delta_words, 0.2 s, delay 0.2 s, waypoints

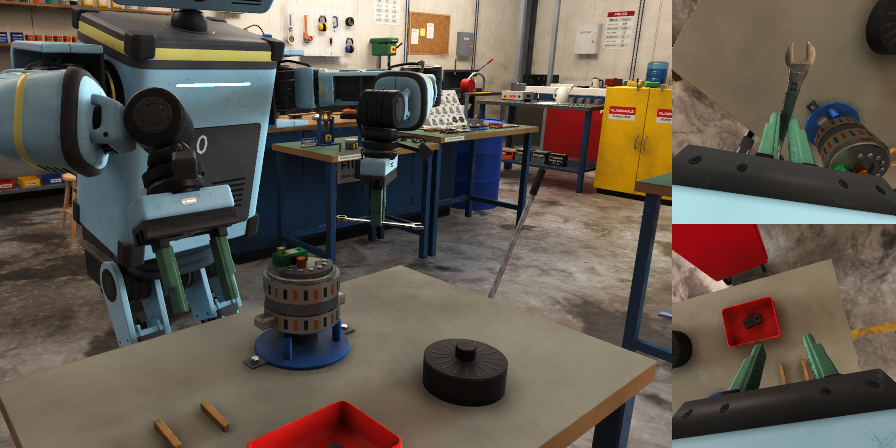R -147 254 600, 28 89 -35, -78 0 -62, 51. L 83 284 1061, -1 100 0, -30 -1 -95, 12. Base. Camera 485, 0 27 96, 100 -1 0

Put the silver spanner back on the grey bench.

R down 1 tipaway 0 L right 18 down 43 away 39 ccw 44 close 12 B500500499
